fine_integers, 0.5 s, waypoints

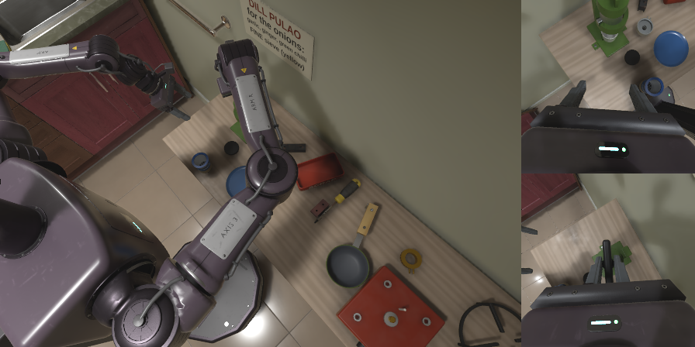R 610 117 211, 25 36 -90, 82 -57 0, 21. L 482 255 172, 30 -34 -89, -75 -66 0, 81. Base. Camera 237 -373 952, 24 32 -92, 62 -78 -11
61017,11726,21134,-25483,-13291,-5910,2081,48221,25480,17229,26219,-11827,6370,8077,0,0,0

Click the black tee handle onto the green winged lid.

61060,11764,21749,-25504,-13301,-5856,954,48309,25520,17235,26227,-11829,6362,8077,12,13,0
